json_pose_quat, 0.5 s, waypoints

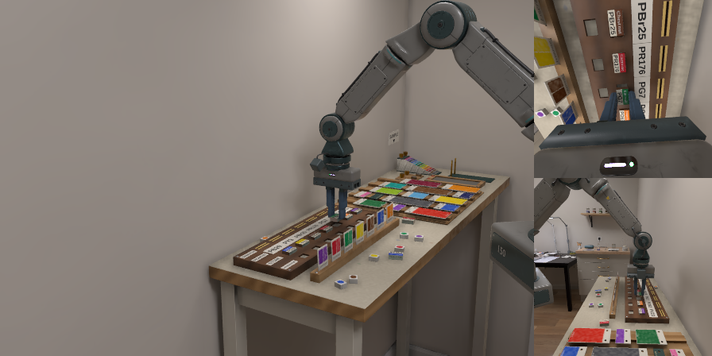R 468 -352 29, 0 1 -100, 77 -64 0, 20. Base. Camera 756 1027 491, -8 -96 -25, -100 9 -2
{"arm": {"position": [0.468, -0.352, 0.029], "rotation": [0.003, -0.906, -0.424, 0.000], "gripper": 0.020}, "base": [0.000, 0.000, 0.000]}

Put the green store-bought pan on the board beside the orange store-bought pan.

{"arm": {"position": [0.468, -0.352, 0.021], "rotation": [0.002, -0.906, -0.423, -0.001], "gripper": 0.016}}
